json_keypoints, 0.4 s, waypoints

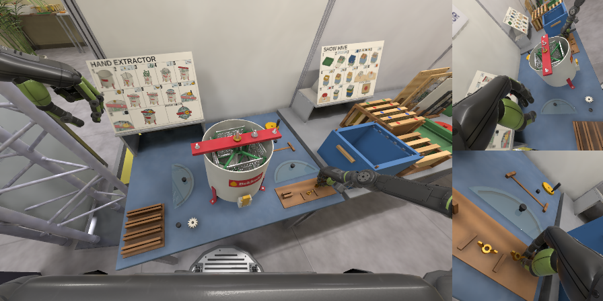R 445 -463 728, -1 -1 -100, 95 32 -1, 0, tips 15 40 124, 16 53 126, 7 44 71, -10 40 63, -21 39 57. L 359 297 1194, 0 0 -100, -64 77 1, 15, tips 15 -32 124, 23 -62 125, 6 -62 125, -10 -40 66, -22 -39 60. Base. Camera 98 -1 1397, 64 0 -77, 0 -100 0
{"right": {"points": [446.1, -461.3, 848.4, 435.6, -466.2, 728.6, 454.6, -459.8, 728.3], "thumb": [15.2, 40.1, 124.0], "index": [16.4, 53.3, 125.5], "middle": [6.7, 44.0, 71.3], "ring": [-9.8, 40.3, 62.8], "little": [-21.0, 39.5, 56.7]}, "left": {"points": [359.2, 296.8, 1314.1, 347.6, 310.6, 1194.2, 369.7, 284.0, 1194.0], "thumb": [15.4, -32.2, 123.9], "index": [23.1, -61.6, 125.2], "middle": [6.2, -61.8, 125.2], "ring": [-9.8, -40.3, 65.9], "little": [-21.7, -38.6, 59.9]}, "base": [0.0, 0.0, 0.000]}

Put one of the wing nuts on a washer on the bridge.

{"right": {"points": [446.1, -461.5, 890.6, 436.3, -466.2, 770.7, 455.7, -459.9, 770.6], "thumb": [16.3, 51.7, 119.6], "index": [18.4, 41.5, 120.9], "middle": [6.7, 44.1, 67.2], "ring": [-9.7, 40.4, 58.9], "little": [-20.9, 39.8, 54.1]}, "left": {"points": [359.0, 296.9, 1314.1, 347.3, 310.7, 1194.2, 369.7, 283.9, 1194.0], "thumb": [15.3, -31.7, 123.8], "index": [23.1, -61.7, 125.2], "middle": [6.2, -62.6, 125.3], "ring": [-9.8, -40.3, 65.7], "little": [-21.4, -38.5, 59.2]}, "base": [0.1, 0.1, 0.000]}
